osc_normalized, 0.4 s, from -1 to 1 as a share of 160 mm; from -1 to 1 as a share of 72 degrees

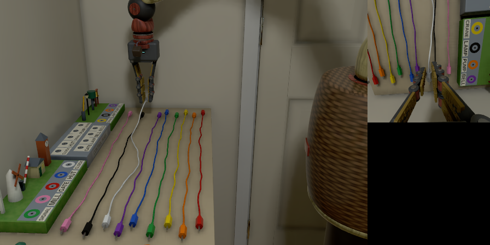R 691 -198 80, 1 -4 -100, 99 10 1, 13. Base. Camera 342 902 433, 19 -91 -36, -98 -20 -1

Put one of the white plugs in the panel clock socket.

[0.120, 0.439, 0.221, 0.248, -0.010, -0.194, 0.99, 0.000, 0.000, 0.000]
